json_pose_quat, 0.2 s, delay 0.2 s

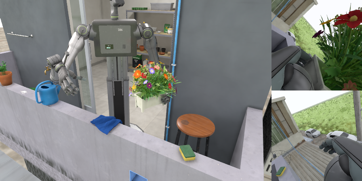R 675 -199 1216, 9 80 -59, 100 -9 2, 114, tips 18 -28 137, 25 139 139, 5 139 140, -15 140 135, -34 137 112. L 550 298 1057, 64 -77 -8, -77 -64 -2, 93, tips 17 6 148, 25 -113 151, 5 -96 150, -15 -102 145, -33 -107 130. Camera 1701 44 1665, -90 7 -44, 8 100 0
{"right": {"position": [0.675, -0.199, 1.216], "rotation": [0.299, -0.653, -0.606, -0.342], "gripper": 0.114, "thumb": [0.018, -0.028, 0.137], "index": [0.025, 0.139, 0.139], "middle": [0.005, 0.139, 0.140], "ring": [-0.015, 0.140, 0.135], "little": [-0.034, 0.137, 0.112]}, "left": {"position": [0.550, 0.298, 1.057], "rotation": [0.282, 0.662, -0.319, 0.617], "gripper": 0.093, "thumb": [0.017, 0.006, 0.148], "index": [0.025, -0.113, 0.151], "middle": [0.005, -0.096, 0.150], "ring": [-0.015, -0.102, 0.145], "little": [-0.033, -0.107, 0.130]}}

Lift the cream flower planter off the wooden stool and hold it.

{"right": {"position": [0.668, -0.165, 1.207], "rotation": [0.365, -0.610, -0.568, -0.415], "little": [-0.033, 0.138, 0.111]}, "left": {"position": [0.588, 0.217, 1.116], "rotation": [0.343, 0.627, -0.383, 0.585], "gripper": 0.078, "thumb": [0.014, -0.037, 0.148], "index": [0.024, -0.099, 0.153], "middle": [0.005, -0.081, 0.146], "ring": [-0.015, -0.098, 0.145], "little": [-0.034, -0.100, 0.132]}}
